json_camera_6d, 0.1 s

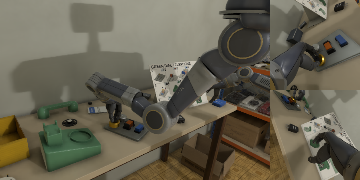R 390 46 1033, -25 77 59, -92 -38 11, 63, tips 14 7 125, 24 85 125, 6 86 126, -9 40 66, -21 39 59. L -100 136 889, -5 94 34, -44 28 -85, 15, tips 15 -29 124, 25 -60 126, 6 -59 125, -10 -40 59, -21 -39 53. Base. Camera 489, 5 -94 -34
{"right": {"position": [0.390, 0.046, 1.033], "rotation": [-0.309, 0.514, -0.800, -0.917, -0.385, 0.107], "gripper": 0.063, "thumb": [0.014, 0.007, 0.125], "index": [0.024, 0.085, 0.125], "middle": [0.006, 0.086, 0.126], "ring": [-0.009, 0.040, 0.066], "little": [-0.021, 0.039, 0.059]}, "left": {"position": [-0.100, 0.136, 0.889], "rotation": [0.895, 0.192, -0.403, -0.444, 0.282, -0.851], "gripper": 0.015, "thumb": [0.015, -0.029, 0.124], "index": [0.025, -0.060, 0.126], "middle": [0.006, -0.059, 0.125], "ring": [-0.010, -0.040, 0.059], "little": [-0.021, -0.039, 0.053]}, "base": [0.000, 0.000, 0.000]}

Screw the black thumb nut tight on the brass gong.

{"right": {"position": [0.390, 0.046, 1.034], "rotation": [-0.309, 0.514, -0.801, -0.917, -0.385, 0.106], "gripper": 0.063, "thumb": [0.015, 0.007, 0.125], "index": [0.024, 0.086, 0.125], "middle": [0.006, 0.086, 0.126], "ring": [-0.010, 0.040, 0.066], "little": [-0.021, 0.040, 0.060]}, "left": {"position": [-0.100, 0.139, 0.890], "rotation": [0.889, 0.195, -0.415, -0.456, 0.279, -0.845], "gripper": 0.001, "thumb": [0.017, -0.050, 0.117], "index": [0.022, -0.047, 0.121], "middle": [0.006, -0.050, 0.120], "ring": [-0.010, -0.040, 0.058], "little": [-0.021, -0.040, 0.052]}, "base": [0.000, 0.000, 0.000]}
